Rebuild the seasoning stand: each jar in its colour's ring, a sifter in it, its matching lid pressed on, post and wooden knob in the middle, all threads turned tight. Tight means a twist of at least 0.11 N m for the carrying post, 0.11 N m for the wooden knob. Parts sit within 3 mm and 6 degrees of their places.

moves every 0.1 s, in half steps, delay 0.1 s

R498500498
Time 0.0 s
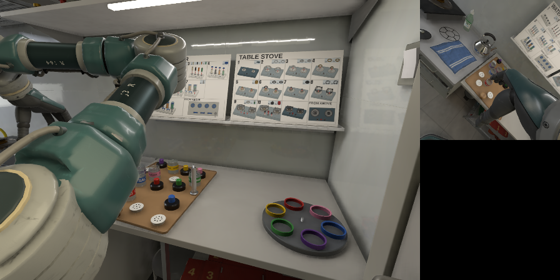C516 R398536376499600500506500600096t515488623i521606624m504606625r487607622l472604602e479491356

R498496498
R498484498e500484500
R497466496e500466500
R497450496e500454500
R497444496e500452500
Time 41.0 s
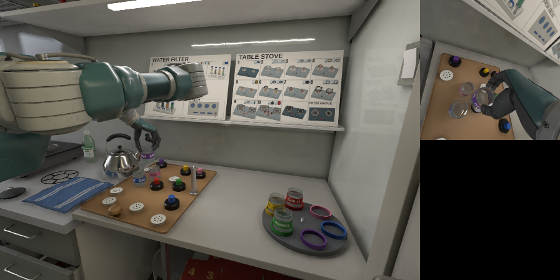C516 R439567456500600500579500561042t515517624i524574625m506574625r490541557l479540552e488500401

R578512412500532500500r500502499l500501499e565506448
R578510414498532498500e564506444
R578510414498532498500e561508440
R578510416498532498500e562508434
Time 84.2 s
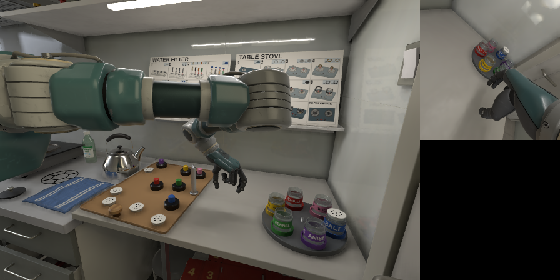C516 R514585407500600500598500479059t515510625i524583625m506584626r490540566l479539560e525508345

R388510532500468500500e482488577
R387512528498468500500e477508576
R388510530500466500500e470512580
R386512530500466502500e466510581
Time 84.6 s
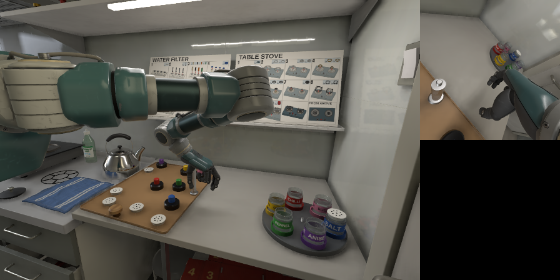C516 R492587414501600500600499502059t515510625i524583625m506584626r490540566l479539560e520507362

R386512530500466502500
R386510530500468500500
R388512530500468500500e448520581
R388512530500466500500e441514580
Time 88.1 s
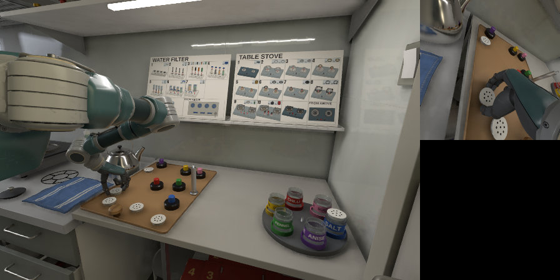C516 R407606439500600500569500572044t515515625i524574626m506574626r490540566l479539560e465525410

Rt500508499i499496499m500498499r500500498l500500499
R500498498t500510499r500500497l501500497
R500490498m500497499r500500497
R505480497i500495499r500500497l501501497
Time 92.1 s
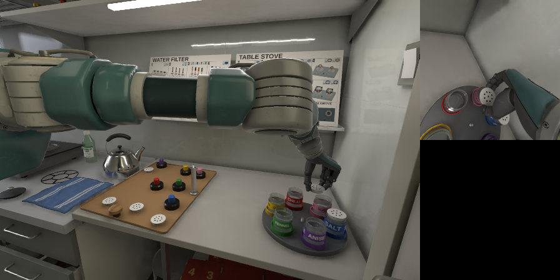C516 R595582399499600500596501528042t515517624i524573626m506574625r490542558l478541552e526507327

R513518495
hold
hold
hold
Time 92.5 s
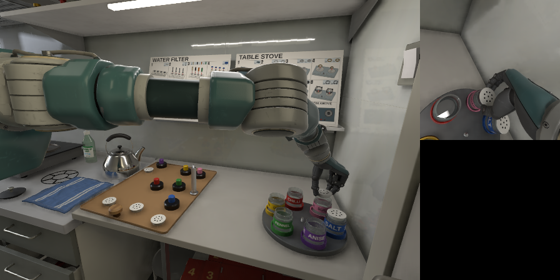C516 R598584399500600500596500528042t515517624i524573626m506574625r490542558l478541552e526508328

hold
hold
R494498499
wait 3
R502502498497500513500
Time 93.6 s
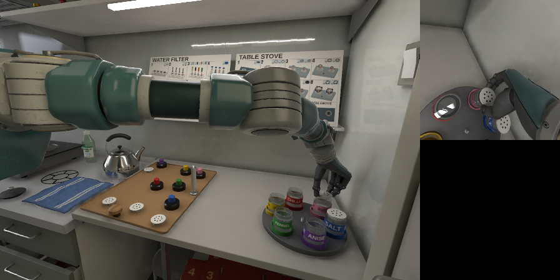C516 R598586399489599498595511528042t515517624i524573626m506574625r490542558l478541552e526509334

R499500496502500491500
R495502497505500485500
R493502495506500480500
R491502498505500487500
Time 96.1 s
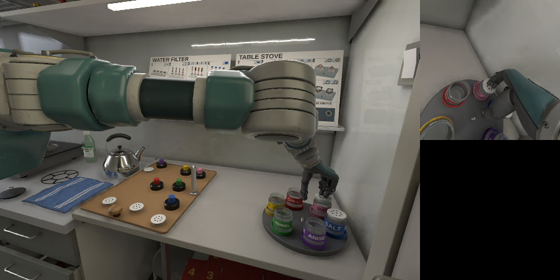C516 R589587396501600501596499528058t515510625i524583626m506583625r490541565l479539559e526508321

Ri500501500r500499501
Rm500501501
hold
Ri500501500
R495506497
R495498497m500502501
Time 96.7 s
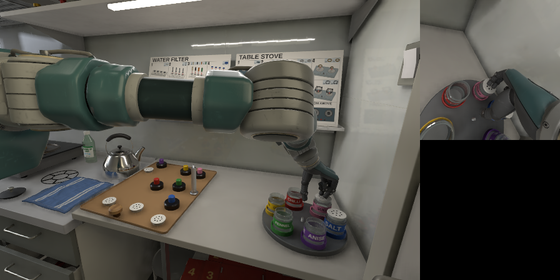C516 R589587396502600501596498528058t515510625i524583625m506583625r490540566l479539559e526508321

R493484497
R485468499
R460456502498498502500
R426458505500496500500m500499500
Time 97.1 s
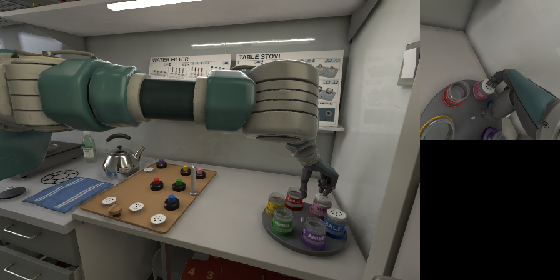C516 R588583396500600500596500528059t515510625i524584625m506584626r490540566l479539559e525507320

R398472509500494500500
R384490512500492500500
R380504513498490502500
R381512515500490502500
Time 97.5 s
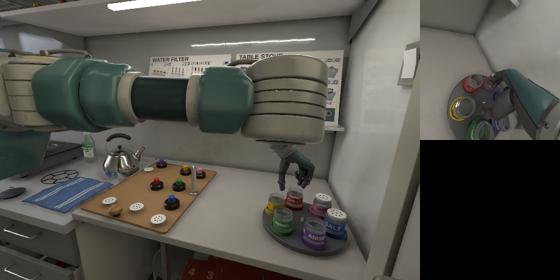C516 R565579399500600500594500533059t515510625i524584625m506584626r490540566l479539559e524507312

R382512513500488502500
R380512513500488500500
R380512513498488500500
R380512513500490500500
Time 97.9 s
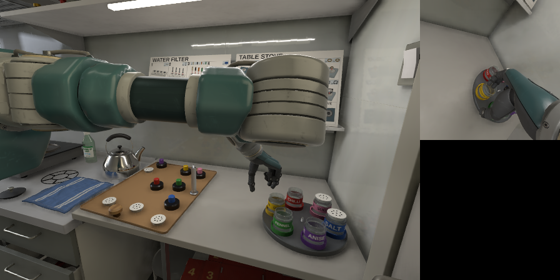C516 R544581402501600500592499540059t515510625i524584625m506584626r490540566l479539559e524507312

R382512513500490502500
R380512513500490502500
R380514513498490500500
R380512513498488500500e508494568
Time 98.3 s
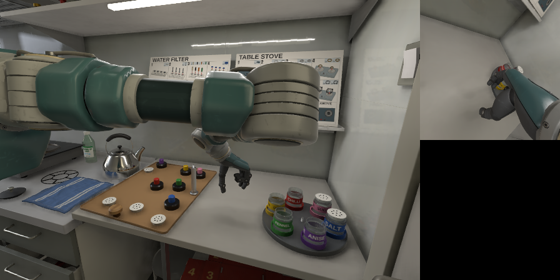C516 R518584406500600500588500547059t515510625i524584625m506584626r490540566l479539559e525509321

R382512513500488500500
R384510514500490500500
R380514511498490502500
R382512513500490500500e488518599
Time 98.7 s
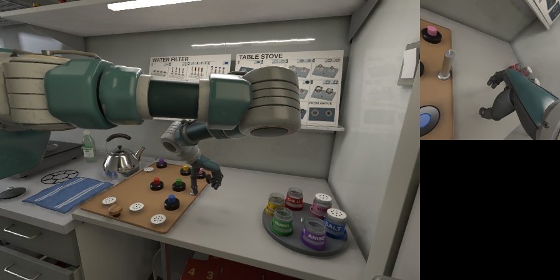C516 R495587409500600500585500553059t515510625i524584625m506583626r490540566l479539559e526510338

R382512513500488500500e480516607
R382512513500488500500
R380512513500490500500
R380512513500490500500e450536611
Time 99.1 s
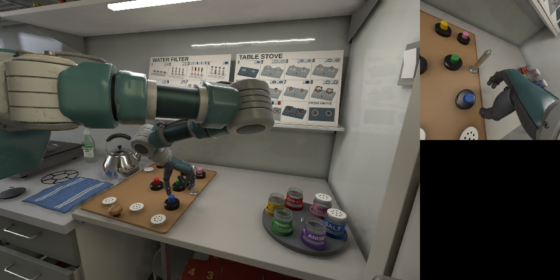C516 R471590412500600500580500560059t515510625i524584625m506583626r490540566l479539559e520515361

R380512513500490500500e439538609
R382512513500488500500e430536603
R382514511500488500500e420542595
R382512513500490500500e418538587
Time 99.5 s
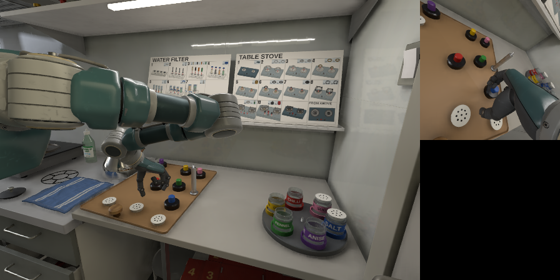C516 R448592415500600500575499566059t515510625i524584625m506583626r490540566l479539559e506523383

R382514513500490500500e410540578
R382514513500490500500e404538569
R382516513500490502500e401530562
R386518512500492502500e394510561
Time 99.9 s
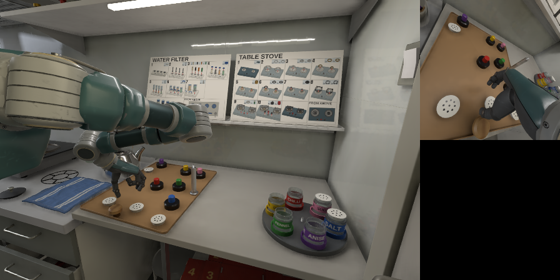C516 R424595418500600500571500570059t515510625i524584625m506583626r490540566l479539559e486531398

R404522510500494500500e406506548
R432526508e432510529
R462522504
hold
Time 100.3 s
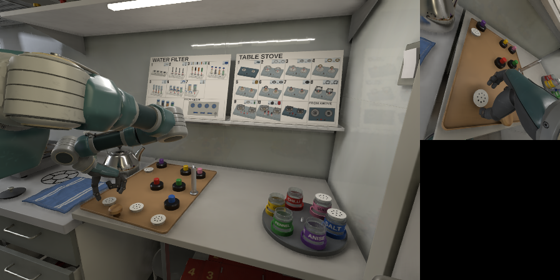C516 R409600420500600500569500572059t515510625i524584625m506583626r490540566l479539559e471532405

R495502497
hold
R498500498
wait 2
R500500500
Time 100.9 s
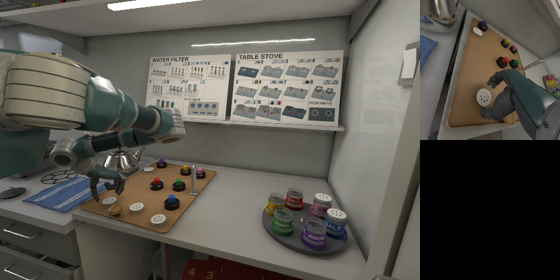C516 R409600420500600500569500572059t515510625i524584625m506583626r490540566l479539559e471533405

R502500500
hold
hold
hold
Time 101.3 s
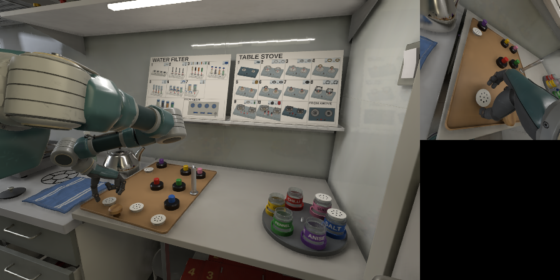C516 R410601420500600500569500572059t515510625i524584625m506583626r490540566l479539559e471533405

R496514499t500503500i500497500m500497500
R496528499t500505500i500495500m500495500
R495528497i500495500m500494500
R496516499t500504500i500495500m500494500
R498508498t500504500i500495500m500494500
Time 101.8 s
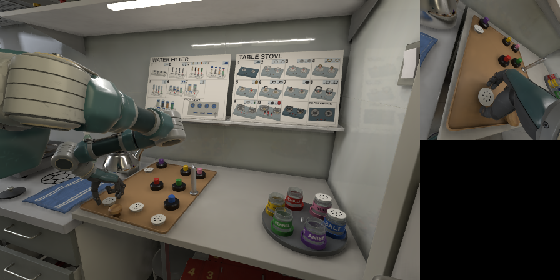C516 R409605420500600500569500572049t515514625i524579625m506578626r490540566l479539559e470535404

Rt500504500i500495500m500494500
Rt500499500i500495500m500499500
Ri500498500m500500499
Rt500506500m500497499
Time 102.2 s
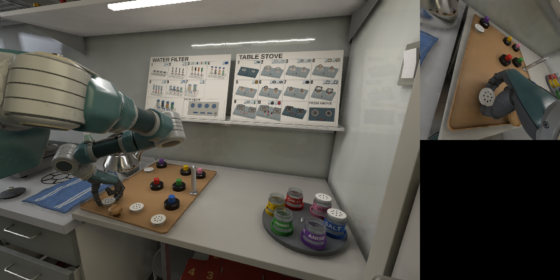C516 R409606420500600500569500572045t515514625i524573626m506574626r490540566l479539559e470536404

R498498498t501511499i500498500m500495499r500500497l501500498
R500492498t501510499
R505480497i499496499m500494499r500500497l501500497
R527462492500504500500t500508499r500500497
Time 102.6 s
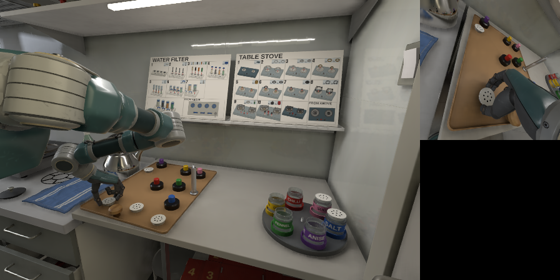C516 R409605420500600500569500572042t516517625i524574626m506574626r491540564l479539558e470535404

R552450485500510500500l500500497e553464491
R581452477500520500500r500500497
R598464471500530500500
R608478469500538500500r499501498l500501498e589486448
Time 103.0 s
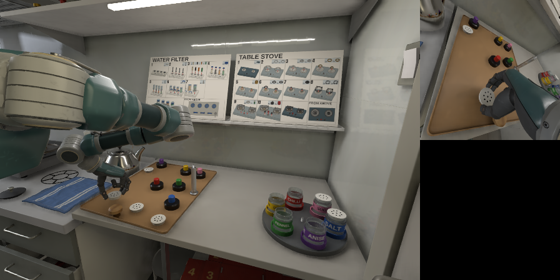C516 R422596417500600500576500566042t516516625i524573625m506573626r491540560l479539554e484530400

R610484469500540500500
R610488469500540498500
R610488469500540498500t499508499r500501499l500501499e582484425
R608488469500540498500e580476422
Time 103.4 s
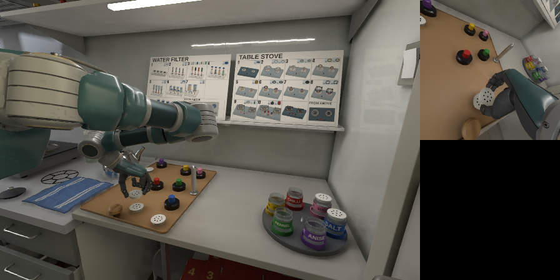C516 R444593411499600500591500542042t516516625i524573625m506573626r490541559l479540553e502527386

R610488469500540498500e576472414
R610488469500540500500e568470408
R610488469500540500500
R608488469500540498500
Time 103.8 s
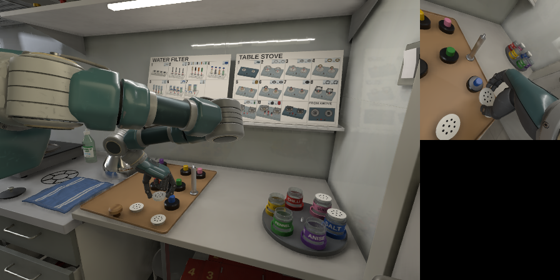C516 R467590404499600501599501516042t515516625i523573625m506573626r490541558l478541552e516521368

R608488469500540498500
R608488469500540498500
R609488467500540500500e532468399
R609488465500540500500e523464407
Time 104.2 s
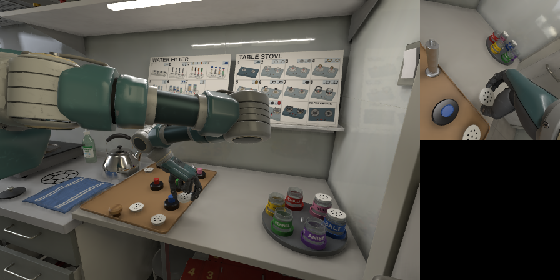C516 R487588399500600500600500491042t515516625i523573625m506573626r490541558l478541552e522517352

R609486465500540498500
R607486465500540498500
R607488465500540498500
R609488463500540500500
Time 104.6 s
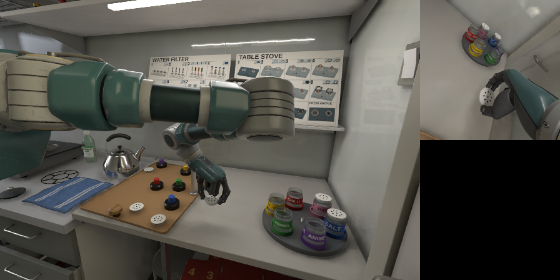C516 R512586390500600500592500461042t515516625i523573625m506573626r490541558l478541552e526511331

R609488463500538500500
R609486463500538498500
R607486463500540498500
R607486463500540498500
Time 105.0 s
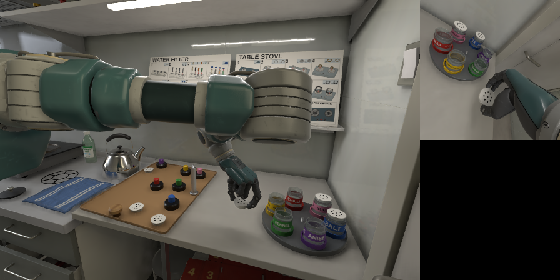C516 R531584384499600500580501440042t515516625i523573625m506573626r490541558l478541552e526509323

R609488463500540498500
R609488463500540498500
R609490463500538498500
R605494464500532498500
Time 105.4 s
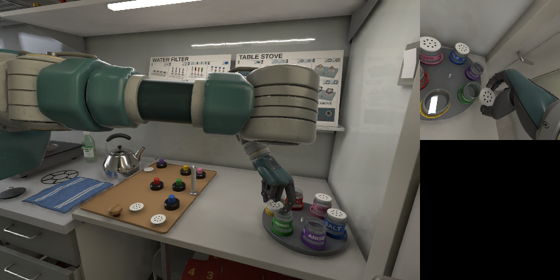C516 R556581375499600500557500418042t515516625i523573625m506573626r490541558l478541552e525508319

R599500465500524498500e504498520
R574512474500514498500
R548518484
R519514492
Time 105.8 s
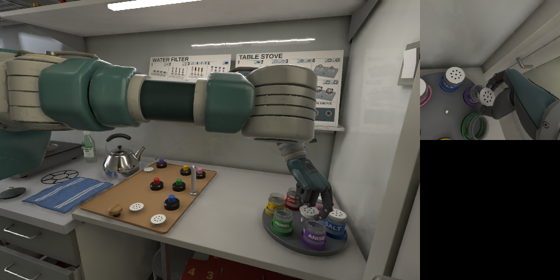C516 R574582369499600500545500410042t515516625i523573625m506573626r490541558l478541552e526508322

Rt501509499i500497500m500494498r500501499
hold
R496498499502500500500
hold
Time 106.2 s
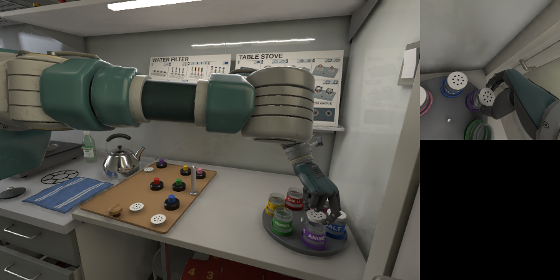C516 R576584368500600500545500410042t515516625i524573626m506573625r490542557l478541552e526509323

hold
R499504494511500504500
R498510492518500508500
R500512490516500509500
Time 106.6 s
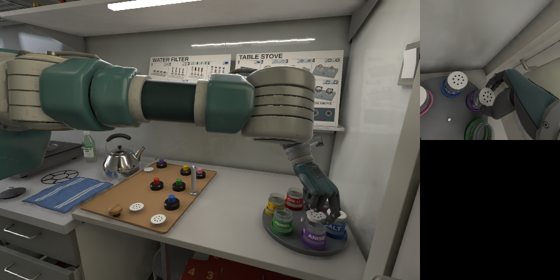C516 R576585368499600502545503411042t516516625i524573626m506573625r490542557l478541552e526509322

R499510494
R497506496500500498500
R498502498493500495500
R496502501486500493500
